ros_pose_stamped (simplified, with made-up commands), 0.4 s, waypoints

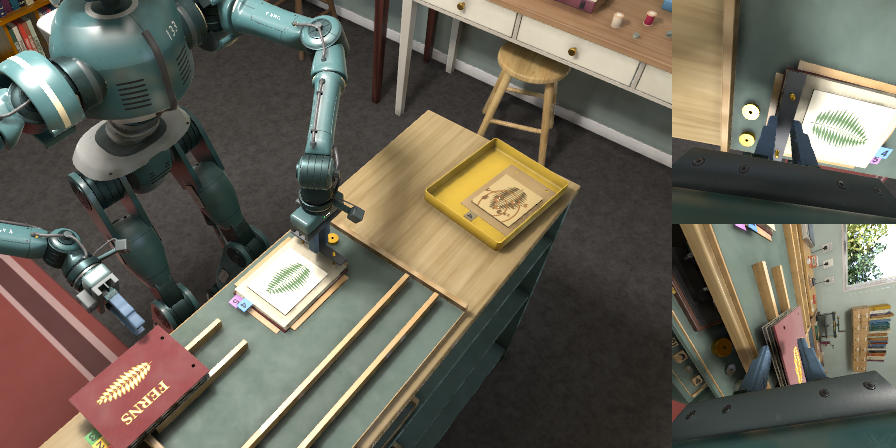R 409 -347 76, 93 1 -36, 36 0 93, 38. L 533 27 65, 0 0 -100, 1 -100 0, 20. Base. Camera 1084 -568 1085, -42 49 -76, 76 64 0
right_pose: {position: {x: 0.4089, y: -0.3468, z: 0.0757}, orientation: {x: 0.581, y: 0.587, z: 0.400, w: 0.397}}
right_gripper: {position: 0.0377}
left_pose: {position: {x: 0.5331, y: 0.0270, z: 0.0648}, orientation: {x: -1.000, y: -0.003, z: 0.001, w: 0.001}}
left_gripper: {position: 0.0198}
base: {forward: 0.0000, left: 0.0000, turn_left: 0.000}

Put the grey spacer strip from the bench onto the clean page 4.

right_pose: {position: {x: 0.4065, y: -0.3897, z: 0.0752}, orientation: {x: 0.578, y: 0.580, z: 0.405, w: 0.407}}
left_pose: {position: {x: 0.5333, y: 0.0271, z: 0.0649}, orientation: {x: -1.000, y: -0.003, z: 0.001, w: 0.001}}
left_gripper: {position: 0.0168}
base: {forward: 0.0000, left: 0.0001, turn_left: 0.000}
